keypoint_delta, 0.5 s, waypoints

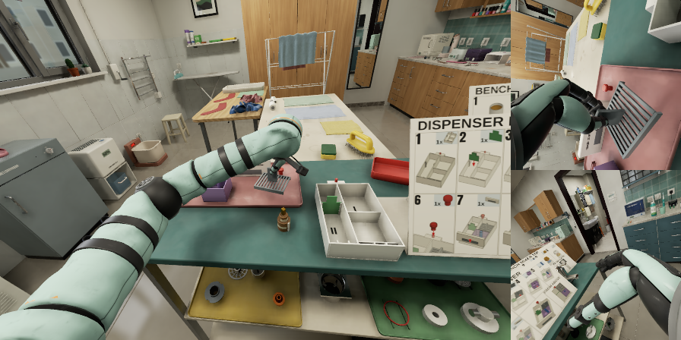R 498 143 -131, -1 38 92, 100 1 0, 81, tips 13 -10 103, 18 89 104, 3 90 105. L 21 335 492, -41 89 19, -44 -1 -90, 1, tips 13 -31 104, 19 -46 106, 6 -45 105. Base. Head 25 21. Camera 436, -6 55 83, 99 10 0

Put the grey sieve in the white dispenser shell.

R500500500 L581468438527501548536502528t501488496i499505498m499505498 B500499500 E499500
